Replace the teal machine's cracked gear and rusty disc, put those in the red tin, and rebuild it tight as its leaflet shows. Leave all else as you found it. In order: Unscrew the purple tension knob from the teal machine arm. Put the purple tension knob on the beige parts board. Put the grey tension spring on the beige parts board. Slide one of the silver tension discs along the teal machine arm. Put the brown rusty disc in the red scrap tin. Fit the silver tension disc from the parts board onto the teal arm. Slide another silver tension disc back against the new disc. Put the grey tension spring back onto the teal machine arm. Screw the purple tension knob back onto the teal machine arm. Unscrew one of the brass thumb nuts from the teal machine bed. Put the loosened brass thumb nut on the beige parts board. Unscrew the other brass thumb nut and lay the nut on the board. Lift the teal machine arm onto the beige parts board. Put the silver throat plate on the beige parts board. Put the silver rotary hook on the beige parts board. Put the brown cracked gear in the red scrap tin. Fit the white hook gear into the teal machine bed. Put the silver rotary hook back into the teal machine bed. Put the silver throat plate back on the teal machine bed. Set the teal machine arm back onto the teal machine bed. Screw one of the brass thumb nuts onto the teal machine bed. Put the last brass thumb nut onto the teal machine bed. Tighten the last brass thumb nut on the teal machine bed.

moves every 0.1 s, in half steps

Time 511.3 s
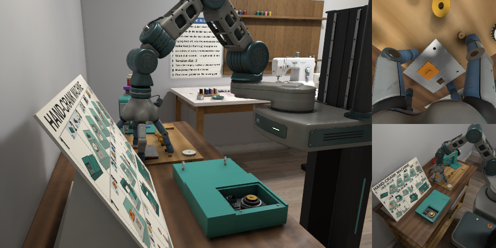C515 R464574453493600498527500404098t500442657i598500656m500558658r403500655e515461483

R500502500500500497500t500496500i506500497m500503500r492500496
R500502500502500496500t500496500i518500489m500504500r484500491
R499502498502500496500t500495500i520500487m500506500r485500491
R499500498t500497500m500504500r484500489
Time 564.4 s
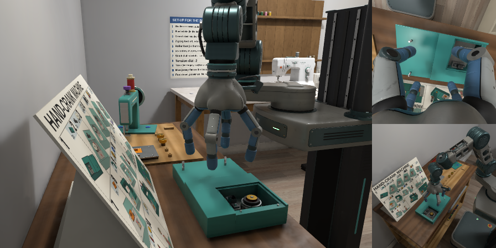C515 R516554400500600499470499404113t500434658i565500658m500566658r435500658e536453460

R430498591501476502500m500501500
R430498591502476499500
R431498592502476499500
R429498589501474502500e486502554
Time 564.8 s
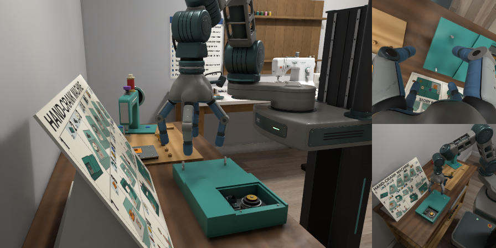C515 R501554420501600499488499401114t500434657i566500657m500567657r434500658e533450472

R429498586501474502500
R424500583500476500500
R417502575500476500500
R412504569501476502500
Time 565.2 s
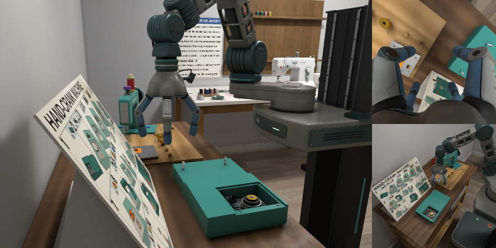C515 R485554437501600499507499400114t500434657i566500657m500567657r434500658e528451482

R409504566501476502500
R413506561501478502500
R422510550501480502500
R446522535501486502500
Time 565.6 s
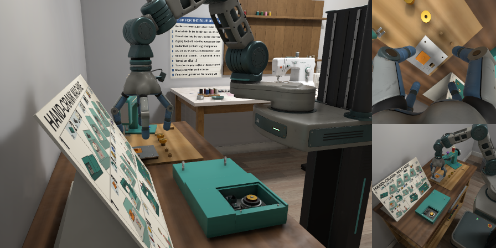C515 R467555451501600500524500403114t500434657i566500657m500567657r434500658e520455485

R475536516
R493534504
hold
hold
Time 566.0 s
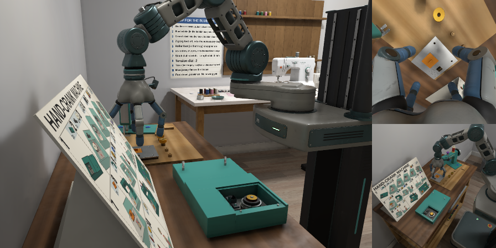C515 R464561453500600500526500404114t500434657i566500657m500567657r434500658e516458485

hold
hold
R501512502
R503524500
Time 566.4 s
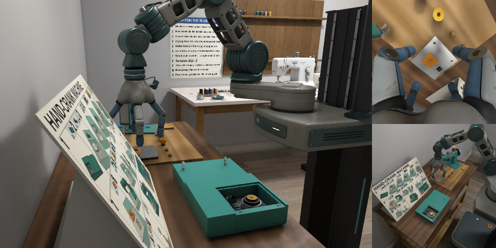C515 R464562453500600500526500404114t500434657i566500657m500567657r434500658e516458485

R503532500
R503532500
R500528500
R500524500
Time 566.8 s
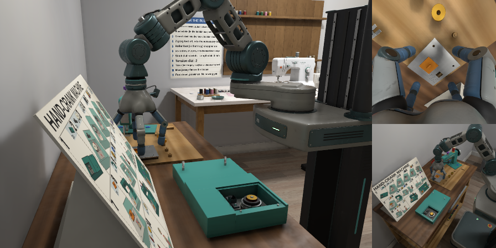C515 R465568453500600500526500404114t500434657i566500657m500567657r434500658e514461483

R500520500
R500518500
R500510500
hold
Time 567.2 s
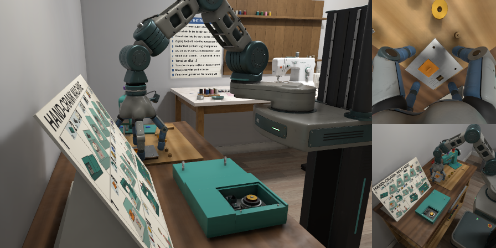C515 R464572453500600500526500404114t500434657i566500657m500567657r434500658e513462482

hold
Rt500506500i494500500m500494500r505500500
Rt500512500i488500500m500488500r511500500
Rt500512500i488500500m500488500r511500500
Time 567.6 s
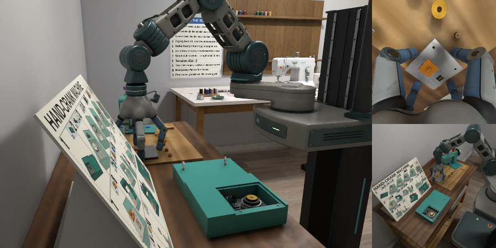C515 R464572453500600500526500404099t500442657i559500657m500560658r440500658e513462482

Rt500512500i488500500m500488500r511500500
Rt500512500i493500500m500488500r499500500
Rt500512500i502500500m500488500
Rt500503499i495500499m500495499r506500499
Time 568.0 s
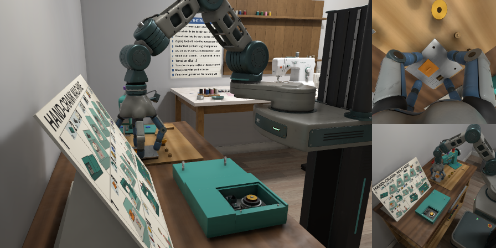C515 R464571453500600500526500403076t500453658i554500657m500548658r442500658e513462482

Rt500509498i483500497m500486497r520500497
Rt500515495i471500493m500476493r531500493
Rt500518495i472500493m500473492r529500493
Ri472500492
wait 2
R500492500
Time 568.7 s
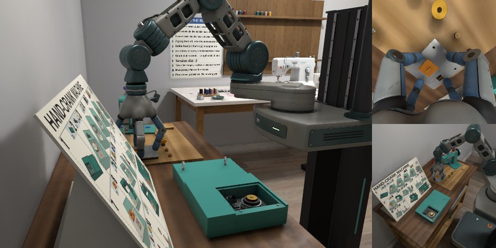C515 R464572453500600500526500404076t500453657i549500657m500547657r449500657e513462483

R500478500
R500456500e517488514
R502442499
R512436492
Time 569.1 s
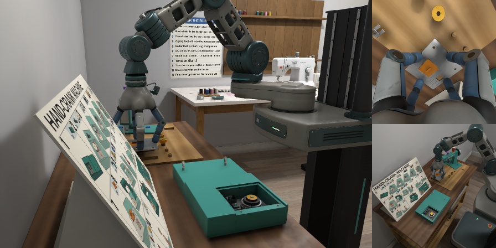C515 R465564453500600500526500403076t500453657i549500657m500547657r449500657e516459485

R525442484
R551462473
R570482465499500498500
R580494458
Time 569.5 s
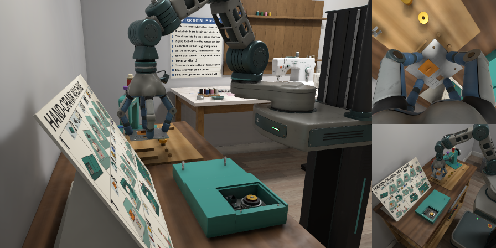C515 R474556448500600500526500403076t500453657i549500657m500547657r449500657e524454485

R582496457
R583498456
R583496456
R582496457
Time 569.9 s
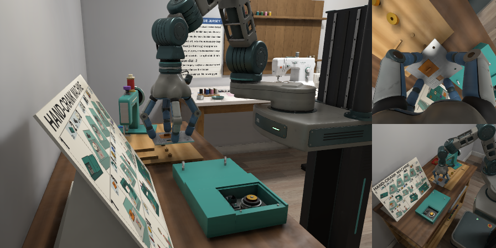C515 R492555438500600500526500403076t500453657i549500657m500548657r449500657e532450483

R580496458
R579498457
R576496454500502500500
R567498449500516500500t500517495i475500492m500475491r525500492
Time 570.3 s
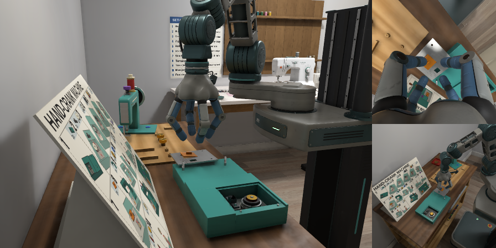C515 R508555429500600500525500403040t500468653i528500651m500527652r471500652e538448480

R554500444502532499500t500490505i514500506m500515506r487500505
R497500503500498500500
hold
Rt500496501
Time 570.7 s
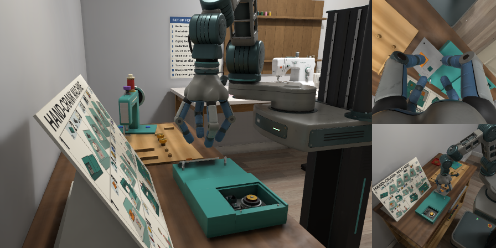C515 R511554426499600500522500402060t500459658i539500657m500538657r461500657e539448479

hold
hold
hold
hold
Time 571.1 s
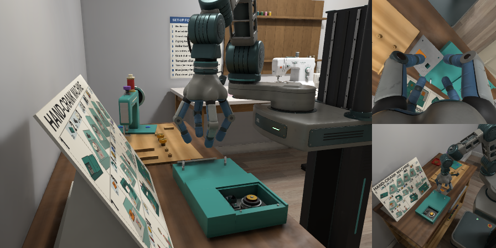C515 R511555426499600500522500403064t500459658i541500657m500541658r459500657e539448479

hold
Rt500493502i510500502m500507502r490500502
Rt500478504i533500504m500523504r468500504
Rt500465503i561500494m500535503r439500494
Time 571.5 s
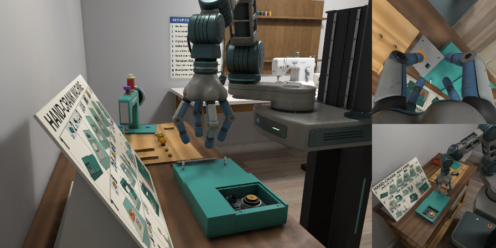C515 R511555426499600500522500403079t500451660i551500660m500548660r449500660e539448479

Rt500458498i562500487m500543498r438500487
Rt500470496i551500480m500532496r449500480
Rt500482496i525500487m500520496r475500487
Ri514500490m500509498r486500490
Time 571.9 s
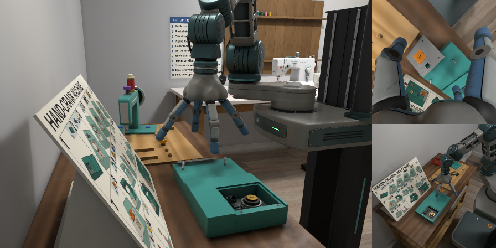C515 R511555426499600500522500403158t500411659i613500647m500588659r387500647e539448479

Ri508500493r492500493
R500500500500502500500t500504500m500496500
R498500501499512498500t500512500m500488500
R497500503499524498500t500512500r498500498
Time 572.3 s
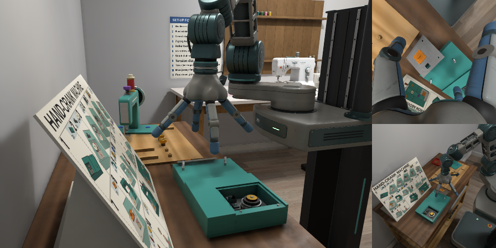C515 R511555426499600500521500402161t500409658i623500639m500591658r377500639e538448479

R494502505499540496500t500511499m500490499
R492502506498554494500t500511500m500490500
R489502509498560494500t500502500m500499500
R491502511496562495500t500508501i499500501m500488501r501500501
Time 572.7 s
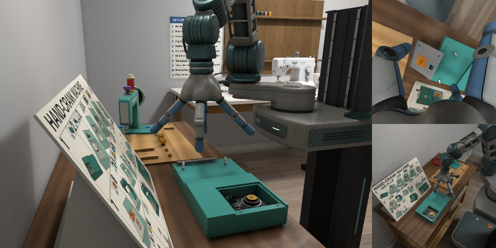C515 R510555427502600498483498402133t500425658i624500638m500577658r376500638e537448480

R492502509496562495500t500504500i500500499m500496500r500500499
R491502508498562494500r500500499
R489502509498562494500t500502500i501500499m500498500r500500499
R491502511498564494500t500509500i498500502m500486500r502500502
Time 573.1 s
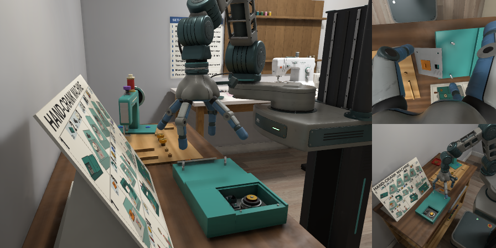C515 R508555429504600494440498420124t500429658i624500638m500572658r376500638e536447482

R492502509496564495500t500502500i501500500m500498500r499500500
R491502508496562495500t500497499m500502499r501500501
R491504508498560494500t500494500r499500499
R492508509498556494500
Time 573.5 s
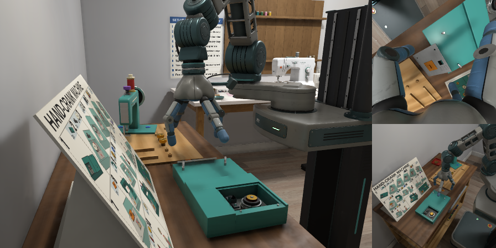C515 R506556431504599491413499451119t500431657i624500638m500569658r377500639e536447484

R492518506497538497500t500499500
R493530504499518498500m500501500e490514498
R493536504e485516489
R494536502e486514486
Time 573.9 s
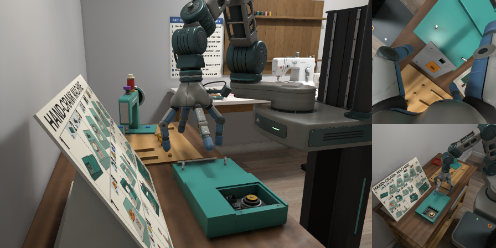C515 R505561432504599489404501473124t500429657i624500638m500571657r376500638e534449483

R497522500
R498508501
hold
hold
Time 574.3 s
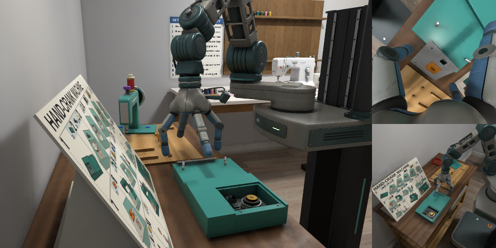C515 R504565432504599488404500472124t500429657i624500638m500571657r376500638e532450482

R500514500m500499500
R500530500t500504500i499500501m500494500r501500502
R499540498t500501500m500499500r499500500
R499538498t500504500m500494500r501500501
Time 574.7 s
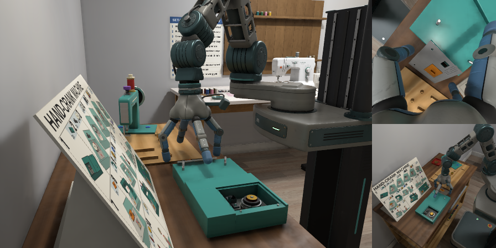C515 R504570432504599489404501472119t500431657i624500638m500568657r376500638e530452479

R500532500t500499500i500500499m500501500r500500499
R501522502t500499500i500500499
R500510500t500499500r499500499
hold
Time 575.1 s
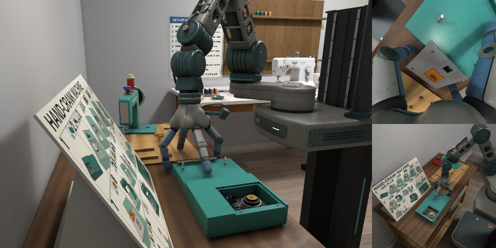C515 R504575432504599489404501472119t500430657i623500638m500568657r377500638e528454476

R500500500i499500501r501500501
Rt500512500i501500500m500488500r500500501
hold
Rt500512500m500488500
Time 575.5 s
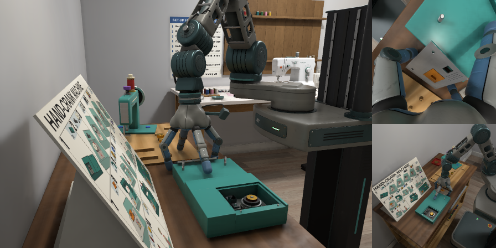C515 R504575432504599489404500472102t500440658i624500638m500560658r376500638e528454476

Rt500501500i499500501m500498500
Rt500503500i497500502m500494500r502500502
Rt500506499i494500505m500489499r506500505
Rt500507499i493500506m500488499r507500506
Rt500510499i493500505m500486498r507500506
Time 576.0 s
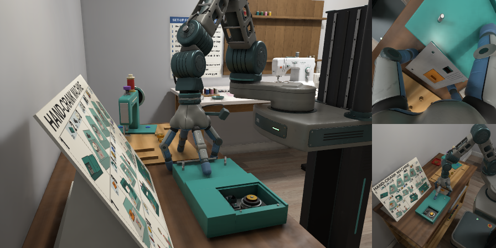C515 R504575432504599488404500472099t500441657i619500642m500559658r380500642e528454476

Rt500510499i493500505r507500505
Ri493500505r507500505
Ri493500505m500486499r507500505
Ri493500505r507500505
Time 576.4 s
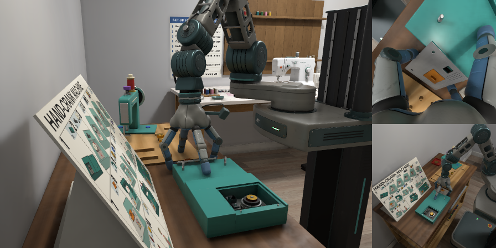C515 R504575432504599488404500472098t500442657i616500645m500559657r385500646e528454476

hold
Ri493500505r507500505
hold
R500500500
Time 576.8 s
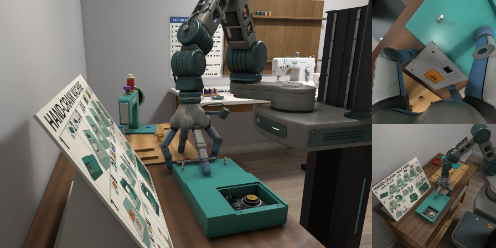C515 R504575432504599488404500472098t500442657i615500645m500559657r386500647e528454476

R500494500i493500505r507500505
R500488500
R500484503i493500505r507500504
R500478503i493500504r503500502
